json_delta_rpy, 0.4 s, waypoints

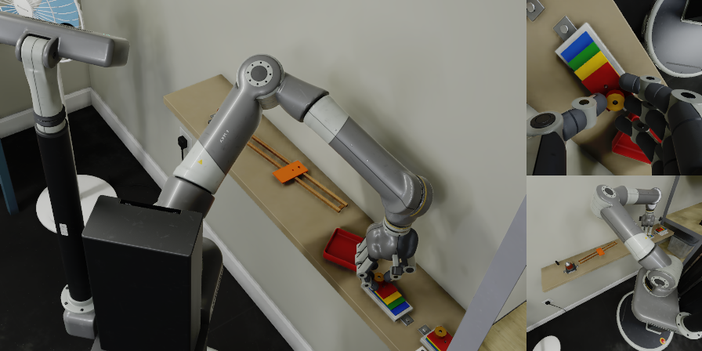R 170 -473 935, 0 0 -100, -10 100 0, 20, tips 0 -21 175, 30 14 176, 0 22 178, -30 13 176. Base. Camera -862 -268 2268, 69 6 -72, 17 -98 8

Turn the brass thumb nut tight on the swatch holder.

{"arm": {"position": {"x": -0.6, "y": 1.5, "z": -0.8}, "rotation": {"roll": 0.2, "pitch": 0.0, "yaw": -47.4}, "grip": 0.03, "thumb": {"thumb_x": 0.0, "thumb_y": 10.5, "thumb_z": -4.3}, "index": {"index_x": 0.0, "index_y": 0.6, "index_z": 0.1}, "middle": {"middle_x": 0.0, "middle_y": -10.2, "middle_z": -3.1}, "ring": {"ring_x": 0.0, "ring_y": 0.5, "ring_z": 0.1}}, "base": {"forward": -0.1, "left": 0.0, "turn_left": 0.0}}
